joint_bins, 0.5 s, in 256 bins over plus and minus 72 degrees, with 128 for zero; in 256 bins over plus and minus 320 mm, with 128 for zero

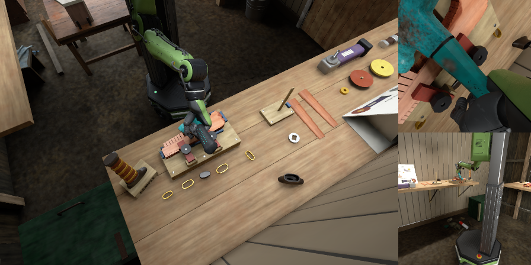R joints 33 34 66 -63 -70, 596 -587 975, 5 -92 -39, 74 29 -60, 0, tips 34 65 102, 21 42 64, 6 40 65, -10 37 66. Torso joints 765. Base. Camera 799 -788 1623, -26 34 -90, 81 59 -1

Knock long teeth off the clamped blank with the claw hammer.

128 127 133 126 135 0 128 128 128 128 128 128 128 128 128 128 128 128 128 128 128 128
